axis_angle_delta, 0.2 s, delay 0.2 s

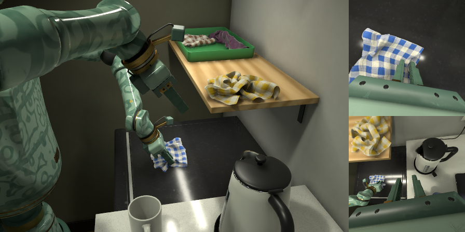R 473 -218 398, 56 8 -83, 13 -99 0, 28. L 507 83 17, 51 0 -86, -3 -100 -1, 15. Base. Camera 348 -768 679, 18 86 -48, 98 -21 -1

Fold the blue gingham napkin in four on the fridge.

right position: 0.0 0.0 0.0
left position: -0.1 0.0 0.1; gripper: 0.9
base: 0.0 0.0 0.0
